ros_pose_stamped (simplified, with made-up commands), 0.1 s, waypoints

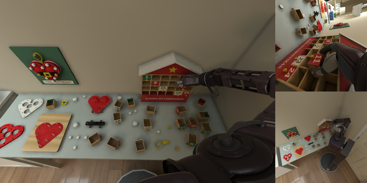R 423 -477 993, 53 -24 -81, 43 90 1, 59, tips 13 4 105, 20 76 106, 6 76 106, -9 35 48, -19 35 44. Base. Head -26 52. Camera 118 -37 1521, 56 -27 -79, -44 -90 0
pose: {position: {x: 0.4233, y: -0.4774, z: 0.9927}, orientation: {x: 0.211, y: 0.928, z: -0.062, w: 0.299}}
gripper: {position: 0.0593}
thumb: {thumb_x: 0.0133, thumb_y: 0.0043, thumb_z: 0.1048}
index: {index_x: 0.0201, index_y: 0.0760, index_z: 0.1057}
middle: {middle_x: 0.0058, middle_y: 0.0763, middle_z: 0.1056}
ring: {ring_x: -0.0086, ring_y: 0.0350, ring_z: 0.0483}
little: {little_x: -0.0186, little_y: 0.0350, little_z: 0.0443}
base: {forward: 0.0000, left: 0.0000, turn_left: 0.000}
head: {pan: -0.451, tilt: 0.902}

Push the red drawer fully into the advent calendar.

pose: {position: {x: 0.4098, y: -0.4709, z: 0.9927}, orientation: {x: 0.214, y: 0.928, z: -0.067, w: 0.297}}
gripper: {position: 0.0607}
thumb: {thumb_x: 0.0124, thumb_y: 0.0023, thumb_z: 0.1048}
index: {index_x: 0.0201, index_y: 0.0759, index_z: 0.1057}
middle: {middle_x: 0.0048, middle_y: 0.0763, middle_z: 0.1056}
ring: {ring_x: -0.0088, ring_y: 0.0340, ring_z: 0.0523}
little: {little_x: -0.0176, little_y: 0.0320, little_z: 0.0473}
base: {forward: 0.0001, left: 0.0001, turn_left: 0.000}
head: {pan: -0.449, tilt: 0.901}
